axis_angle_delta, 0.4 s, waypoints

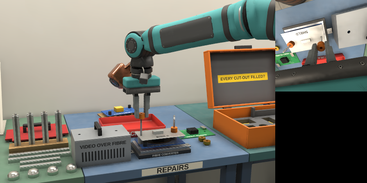R 589 170 131, 0 0 -100, 17 99 0, 21. Camera -357 670 454, 87 -45 -23, -46 -89 0

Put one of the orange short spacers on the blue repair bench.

position: -1.9 -8.9 2.2; gripper: 0.0
